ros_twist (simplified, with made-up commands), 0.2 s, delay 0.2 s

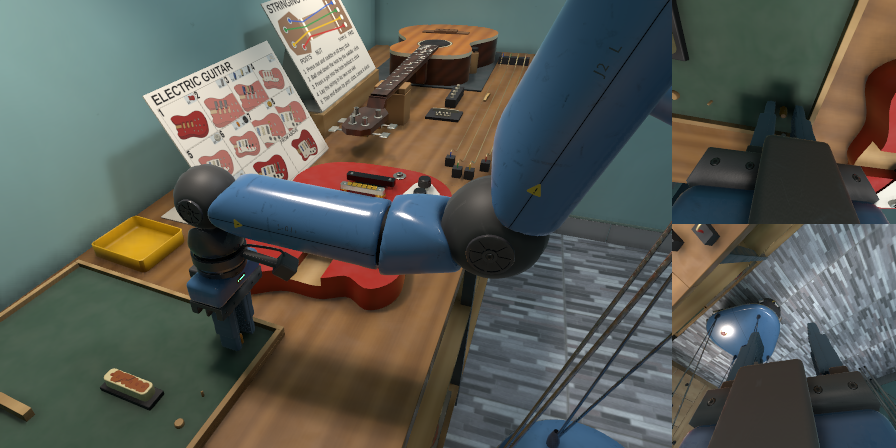R 355 -386 114, 1 0 -100, -5 -100 0, 60. L 467 404 29, 0 0 -100, 37 -93 0, 24. Base. Camera 8 630 529, 61 -57 -55, -70 -71 -4

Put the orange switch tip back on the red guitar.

right_twist: {linear: {x: 0.000, y: 0.000, z: 0.000}, angular: {x: 0.00, y: 0.00, z: 0.00}}
right_gripper: {position: 0.060}
left_twist: {linear: {x: 0.000, y: 0.000, z: 0.000}, angular: {x: 0.00, y: 0.00, z: 0.00}}
left_gripper: {position: 0.024}
cmd_vel: {linear: {x: 0.000, y: 0.000}, angular: {z: 0.00}}
